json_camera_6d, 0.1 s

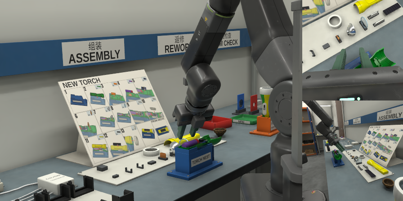R 109 102 1419, -16 68 71, 92 -15 35, 32. Base. Camera 1240, -4 -99 -16
{"arm": {"position": [0.109, 0.102, 1.419], "rotation": [-0.346, -0.714, 0.609, 0.925, -0.149, 0.350], "gripper": 0.032}, "base": [0.000, 0.000, 0.000]}

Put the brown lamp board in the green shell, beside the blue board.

{"arm": {"position": [0.095, 0.109, 1.429], "rotation": [-0.226, -0.732, 0.643, 0.973, -0.139, 0.185], "gripper": 0.032}, "base": [0.000, 0.000, 0.000]}
